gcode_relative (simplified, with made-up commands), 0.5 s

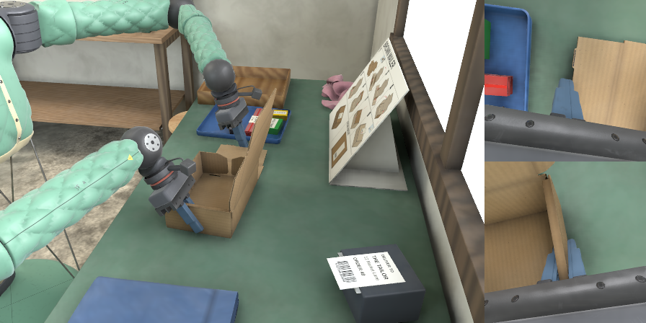R 753 -125 22, 55 -1 -83, -1 -100 1, 9. L 754 258 20, 33 -3 -94, -11 -99 -1, 0. Base. Camera 1055 -877 650, -22 83 -51, 97 25 -1

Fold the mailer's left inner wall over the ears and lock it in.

T1 G91 G1 X0.3 Y-0.1 Z-0.4 A0.0 B0.0 C0.0 S6.8
T2 G91 G1 X-1.5 Y-5.5 Z18.2 A-5.4 B1.4 C3.2 S0.0
